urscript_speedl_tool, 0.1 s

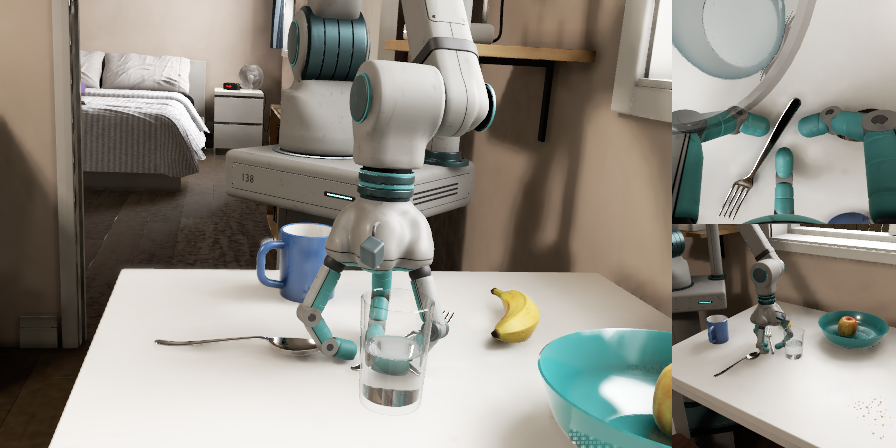R 58 336 773, -2 100 -6, -78 3 63, 36, tips 0 -28 161, 24 14 160, -24 14 160. Camera 337, 1 23 97, 100 -6 0

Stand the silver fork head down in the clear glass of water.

speedl(in_tool([0.000, 0.000, 0.000, 0.00, 0.00, 0.00]), a=5)
rq_move(204)
set_thumb([0.000, 0.000, 0.000])
set_index([0.000, 0.000, 0.000])
set_middle([0.000, 0.000, 0.000])
